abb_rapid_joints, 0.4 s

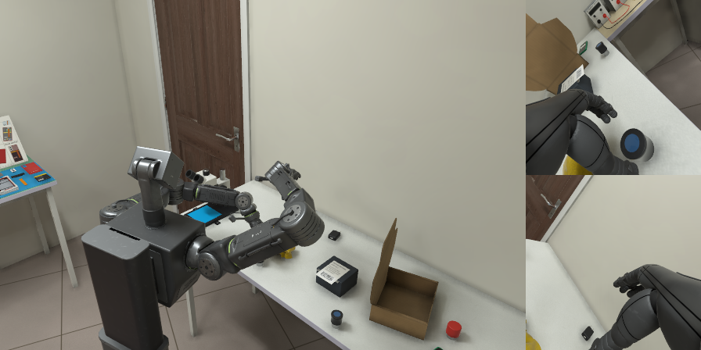R joints -9 125 30 123 84 -42 56, 501 -231 384, 34 6 -94, 93 17 34, 81, tips 13 -10 103, 18 89 104, 3 90 105, -11 90 102, -24 88 86. L joints 83 8 -94 77 108 -54 -42, 471 -130 90, 0 0 -100, 21 98 0, 62, tips 12 -2 104, 20 -76 105, 5 -77 105, -8 -33 55, -18 -33 50. Torso joints 684. Base. Camera -716 -818 1156, 77 43 -47, 49 -87 0
T_ROB_R: MoveAbsJ [-9.5,124.6,30.4,123.3,84.2,-42.2,55.5], vmax, fine, tool0;
T_ROB_R: g_MoveTo 80.6;
T_ROB_R: Set_thumb [12.5,-10.4,103.3];
T_ROB_R: Set_index [17.7,89.0,104.3];
T_ROB_R: Set_middle [3.3,89.6,105.3];
T_ROB_R: Set_ring [-10.5,89.9,102.2];
T_ROB_R: Set_little [-23.7,87.9,85.8];
T_ROB_L: MoveAbsJ [83.0,7.8,-94.2,77.0,108.1,-53.7,-41.7], vmax, fine, tool0;
T_ROB_L: g_MoveTo 61.9;
T_ROB_L: Set_thumb [12.5,-1.9,104.2];
T_ROB_L: Set_index [19.5,-76.1,105.3];
T_ROB_L: Set_middle [5.4,-76.7,105.3];
T_ROB_L: Set_ring [-8.1,-33.2,54.8];
T_ROB_L: Set_little [-17.9,-33.0,49.9];
Set_torso [684.5];
Set_base [0.0,0.0,0.0];

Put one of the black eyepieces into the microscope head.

T_ROB_L: MoveAbsJ [82.4,7.8,-94.2,76.7,107.8,-53.6,-42.0], vmax, fine, tool0;
T_ROB_L: Set_thumb [12.5,-1.6,104.2];
T_ROB_L: Set_index [19.6,-76.6,105.2];
T_ROB_L: Set_middle [5.2,-77.0,105.3];
T_ROB_L: Set_ring [-8.2,-33.4,54.3];
T_ROB_L: Set_little [-17.8,-33.0,50.0];
